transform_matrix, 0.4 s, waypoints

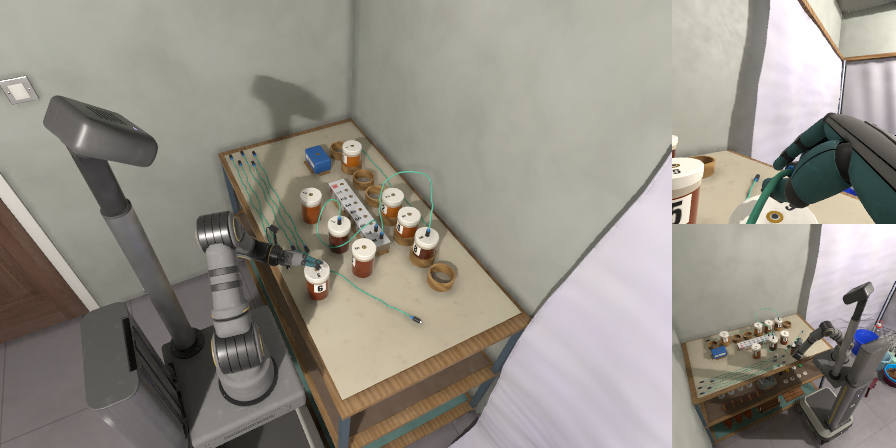R 359 240 169, 82 -14 -56, 20 -83 51, 5, tips 12 27 105, 13 52 105, 5 37 62. Base. Camera 59 -500 1187, 30 61 -73, 90 -43 0
matrix: 0.537 0.204 0.818 0.359 0.534 -0.833 -0.143 0.240 0.653 0.514 -0.557 0.169; gripper: 0.005; thumb: 0.012 0.027 0.105; index: 0.013 0.052 0.105; middle: 0.005 0.037 0.062
base: 0.000 0.000 0.000

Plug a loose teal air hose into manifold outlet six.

matrix: 0.615 0.211 0.760 0.424 0.409 -0.909 -0.077 0.163 0.675 0.358 -0.645 0.173; thumb: 0.012 0.027 0.104
